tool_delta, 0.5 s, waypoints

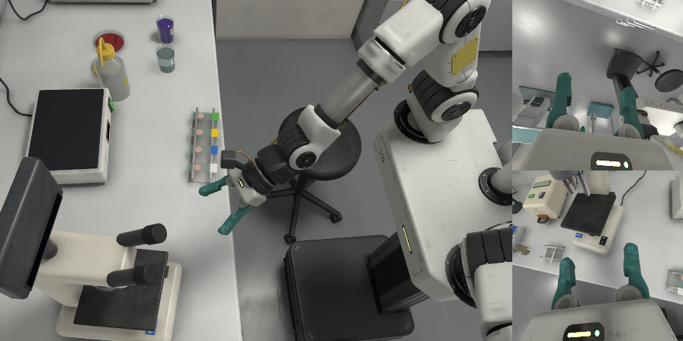R -4 707 307, -72 58 -39, -46 4 89, 72. L 228 516 -153, 0 100 0, -11 0 99, 72. Camera 947, 9 87 49, 99 -10 0

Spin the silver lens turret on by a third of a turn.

R568445577469563508500 L500500500
